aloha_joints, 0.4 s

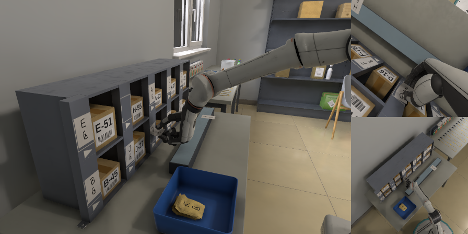R joints 7 19 97 -6 38 147, 788 -78 115, 92 13 -38, -35 -21 -91, 16, tips 22 48 177, 34 85 178, 8 85 178, -15 57 94, -30 55 84. Torso joints 328. Base. Camera 326 580 485, 48 -80 -36, -85 -52 1
[0.115, 0.330, 1.694, -0.106, 0.661, 2.567, 0.12, 0.022, 0.048, 0.177, 0.034, 0.085, 0.178, 0.008, 0.085, 0.178, -0.015, 0.057, 0.094, -0.030, 0.055, 0.084, 0.328, 0.000, 0.000, 0.000]

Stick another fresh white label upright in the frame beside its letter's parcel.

[0.111, 0.327, 1.698, -0.111, 0.661, 2.575, 0.12, 0.022, 0.048, 0.177, 0.034, 0.085, 0.178, 0.008, 0.085, 0.178, -0.015, 0.057, 0.094, -0.030, 0.055, 0.084, 0.328, 0.000, 0.000, 0.000]
